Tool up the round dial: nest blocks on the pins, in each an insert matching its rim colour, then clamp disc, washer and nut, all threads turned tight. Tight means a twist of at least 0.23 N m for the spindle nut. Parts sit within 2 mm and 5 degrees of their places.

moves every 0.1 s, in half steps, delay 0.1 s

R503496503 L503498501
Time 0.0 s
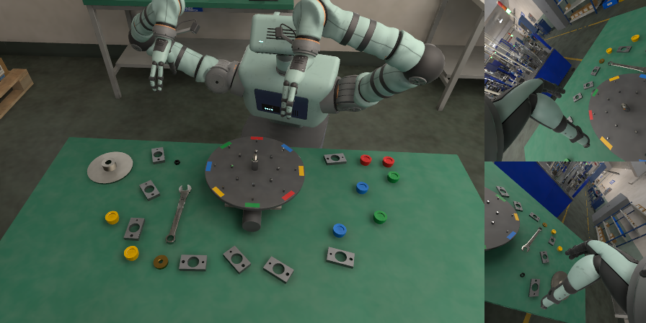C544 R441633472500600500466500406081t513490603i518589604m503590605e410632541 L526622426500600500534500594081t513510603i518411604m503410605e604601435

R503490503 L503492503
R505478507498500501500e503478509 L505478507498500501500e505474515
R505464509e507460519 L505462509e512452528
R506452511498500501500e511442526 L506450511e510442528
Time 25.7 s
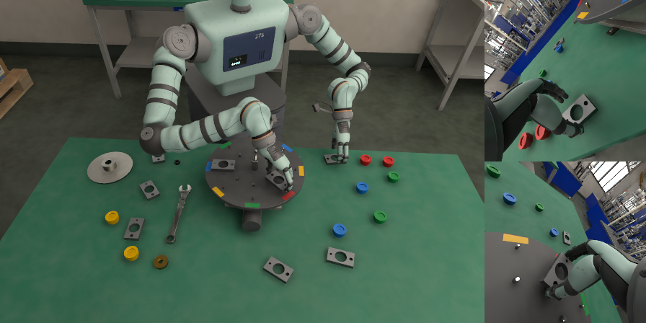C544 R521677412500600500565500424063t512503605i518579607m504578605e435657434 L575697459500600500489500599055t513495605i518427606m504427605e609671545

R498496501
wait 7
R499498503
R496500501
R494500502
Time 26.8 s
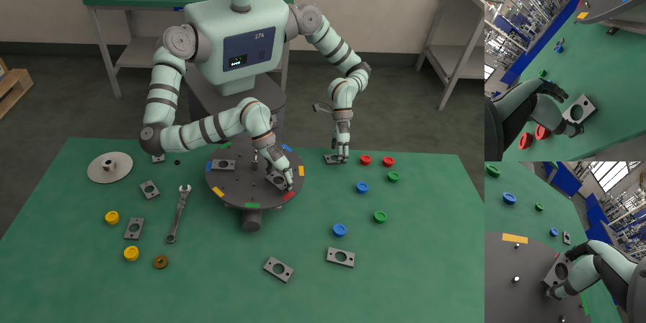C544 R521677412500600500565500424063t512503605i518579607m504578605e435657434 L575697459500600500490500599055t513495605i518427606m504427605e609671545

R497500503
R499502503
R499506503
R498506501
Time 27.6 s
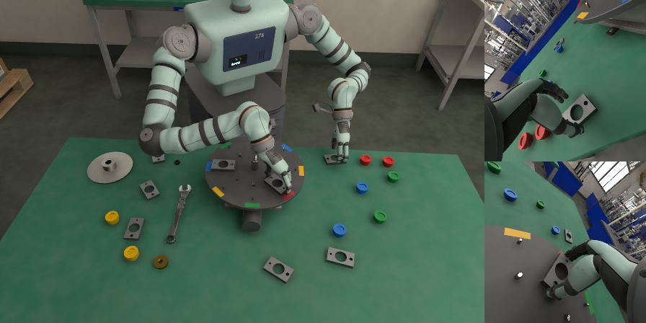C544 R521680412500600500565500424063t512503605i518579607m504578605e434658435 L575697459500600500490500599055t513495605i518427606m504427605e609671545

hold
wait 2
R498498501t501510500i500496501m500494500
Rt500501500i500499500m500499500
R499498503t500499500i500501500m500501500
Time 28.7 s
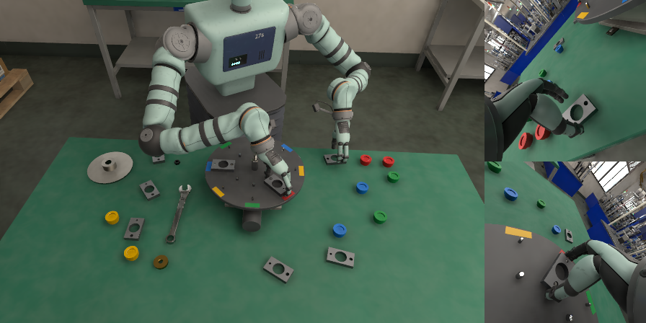C544 R521681412500600500565500424070t512499605i518581607m504582605e434659435 L575697459500600500490500599055t513495605i518427606m504427605e609671545

R497478499500498500500t500495499i500509497
R497464492t500498499i500505498
R497464461501494502500
R497470425500490500500i500501500
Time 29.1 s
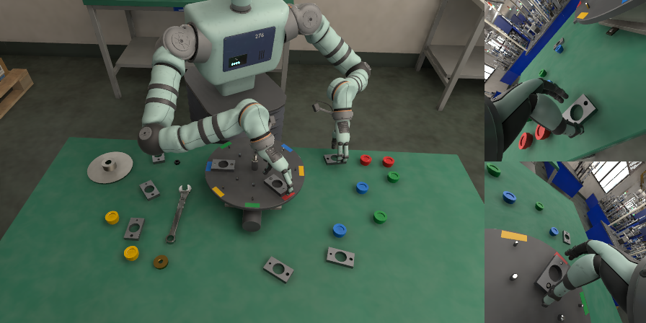C544 R520676410500600500566500425081t512492604i518587605m504587605e434657434 L575697459500600500490500599055t513495605i518427606m504427605e609671545

R497488406500488500500i500501500
R494504398500488500500
R494520398497488499500
R496530402497488499500
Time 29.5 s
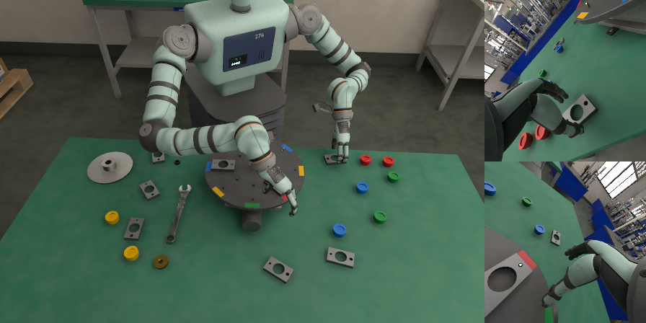C544 R520676386500600501573501432081t512492604i518587605m504587605e438652431 L575697459500600500489500599055t513495605i518427606m504427605e609671545

R495542406498488501500
R494552411497488499500
R497558418497490499500
R496558427498490501500
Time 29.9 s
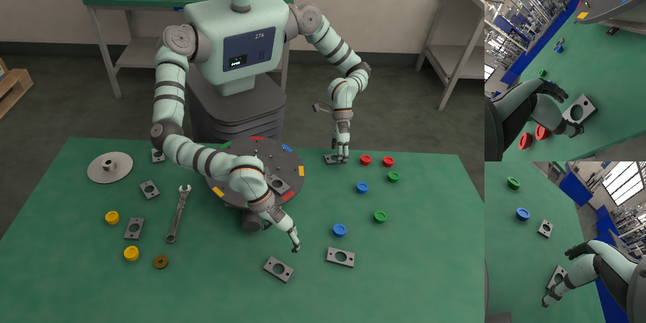C544 R519686368500600501579501438081t512492604i518587605m504587605e445651430 L575697459500600500489500599055t513495605i518427606m504427605e609671545

R496548451
R498534475
R499518492
R498506501
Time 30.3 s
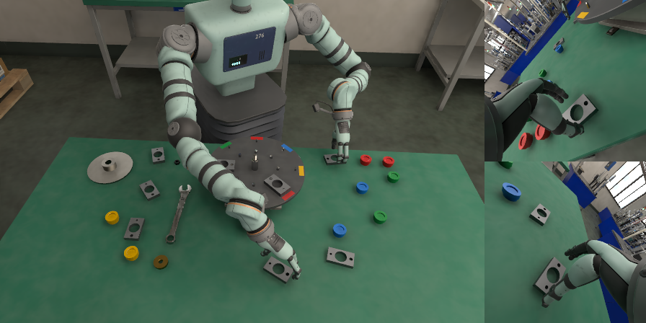C544 R519696358500600501581501441081t512492604i518587605m504587605e457648430 L576697459500600500489500599055t513495605i518427606m504427605e609671545

R499500503
hold
hold
hold
hold
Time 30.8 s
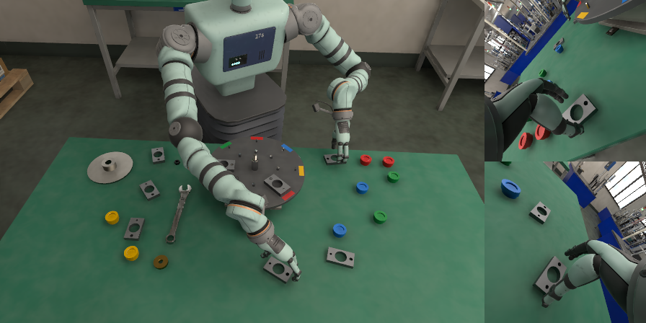C544 R519697358500600500581501441081t512492604i518587605m504587605e458648430 L575697459500600500489500599055t513495605i518427606m504427605e609671545

R498496505
hold
R499496504
R499496504
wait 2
R499508504t500504501i500495500m500495500
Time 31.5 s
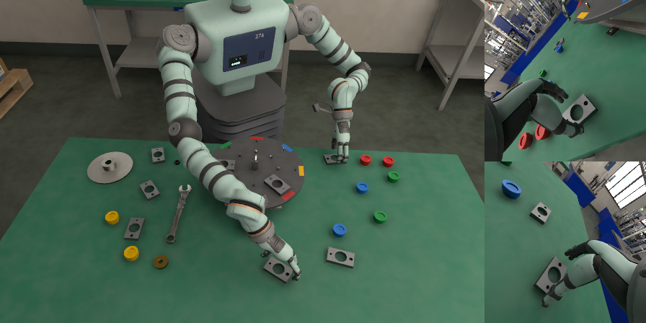C544 R519697358500600500581501441081t512492604i518587605m504587605e457649430 L575697459500600500490500599055t513495605i518427606m504427605e609671545

R499520504499498498500i500495500
R499522504i500497500m500495500
R497518503t500502500i500501499m500495500
R497508503t500502500i500503498m500495500
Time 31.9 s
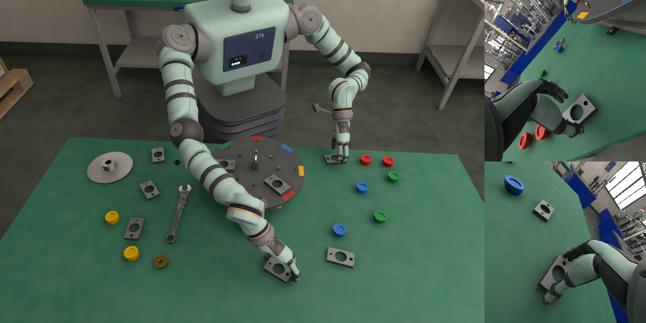C544 R519701358500600500581500442073t513495604i517580607m504582605e458650431 L575697459500600500490500599055t513495605i518427606m504427605e609671545

Rt500502499i500504498m500495500
Rt500502499i500508498m500495500
Rt500504500m500495500
Rt500501500i500506498m500499500
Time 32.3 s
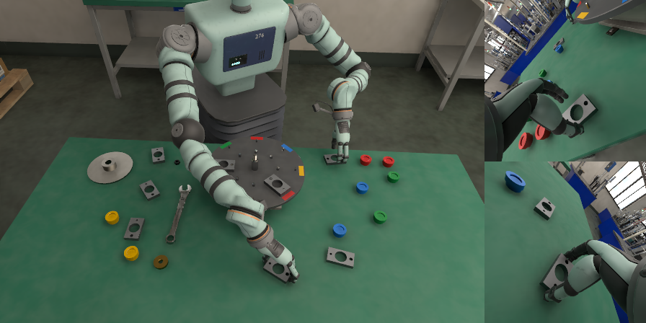C544 R519702358500600500581500442068t513498604i517581607m504577605e459650431 L575697459500600500490500599055t513495605i518427606m504427605e609671545

Rt500509501i500497501m500498500
Rt500518501i500490503m500495500
Rt500523500i500487503m500492500
Rt500519500i500490502
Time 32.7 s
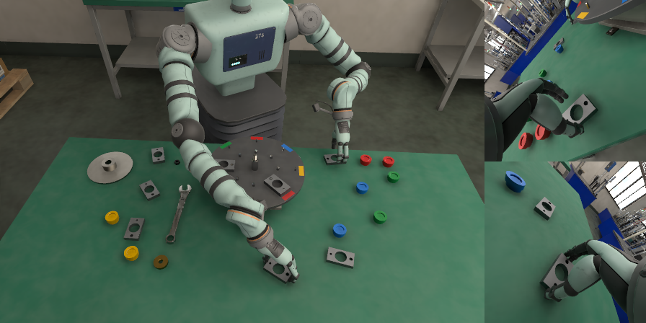C544 R519702358500600500581500442066t513501605i517582606m504578605e459650431 L575697459500600500490500599055t513495605i518427606m504427605e609671545

Rt500519499i500491501m500488499
R499494504
R498480507500498500500i500492501
R493460511500494500500i500493501
